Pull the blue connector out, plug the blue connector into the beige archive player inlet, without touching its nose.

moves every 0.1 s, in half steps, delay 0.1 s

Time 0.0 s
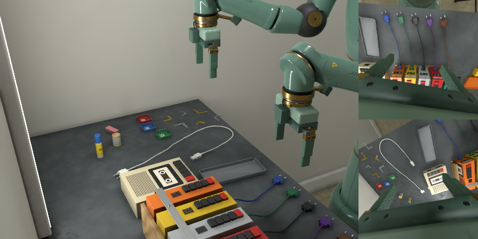C528 R517608524499600500526500403110e587573522 L564633452500600500526500403110e633583431

hold
Le498500491
Le494498480
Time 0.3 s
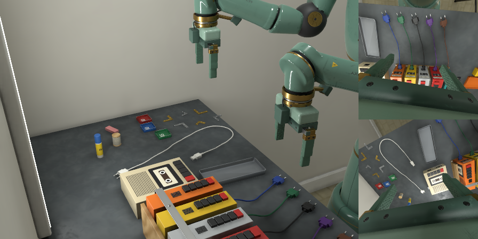C528 R517608524499600500526500403110e587573522 L564633452500600500526500403110e633583431

hold
hold
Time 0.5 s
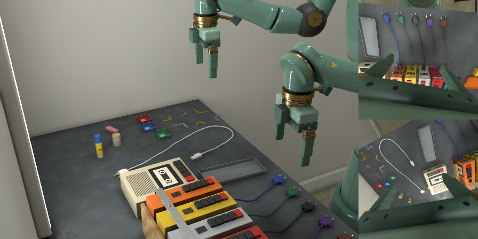C528 R517608524499600500526500403110e587573522 L564634452500600500526500403110e632583429

R502498500
hold
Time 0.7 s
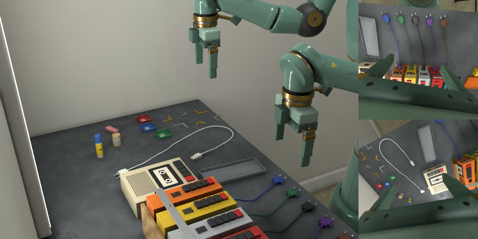C528 R517608524500600500526500403110e587573522 L564634452500600500526500403110e632583429

hold
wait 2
Re498506522
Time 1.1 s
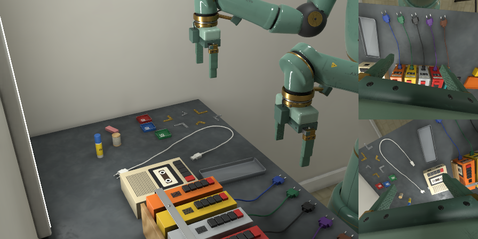C528 R517608524499600500526500403110e587573522 L564634452500600500526500403110e632583429

Re496510540
Re497510536
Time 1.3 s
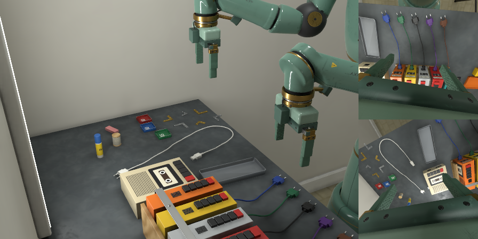C528 R517608524499600500526500403110e587574523 L564634452500600500526500403110e632583429

hold
hold
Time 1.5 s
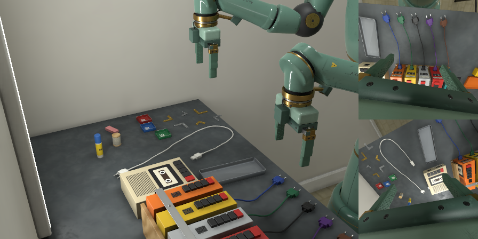C528 R517608524499600501526501403110e587575527 L564634452500600500526500403110e632583429

hold
hold
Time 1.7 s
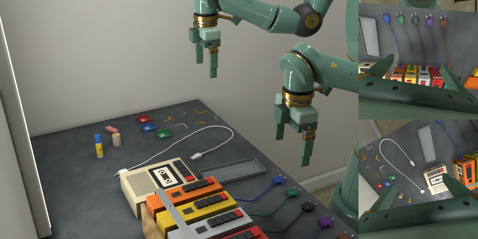C528 R517608524500600500526500403110e586575528 L564634452500600500526500403110e632583429

hold
B500499500
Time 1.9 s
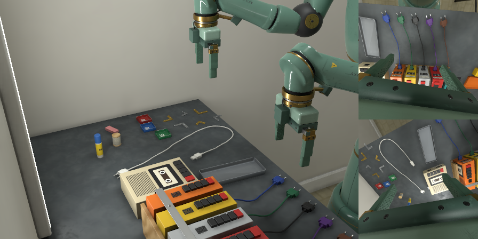C528 R517608524500600500526500403110e586575528 L564634452500600500526500403110e632583429

B501494500
B502485500
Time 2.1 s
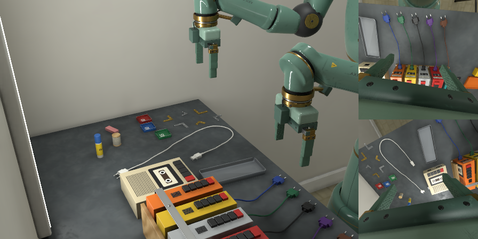C528 R517608524499600500526500403110e586575528 L564634452500600500526500403110e632583429

B504476500
B505467500
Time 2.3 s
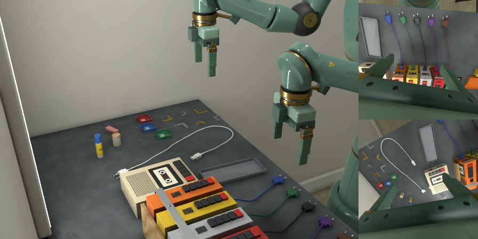C528 R516607527499600501526501403110e585575530 L563634455500600500526500403110e631583431

L499498506 B507460500
B507454500
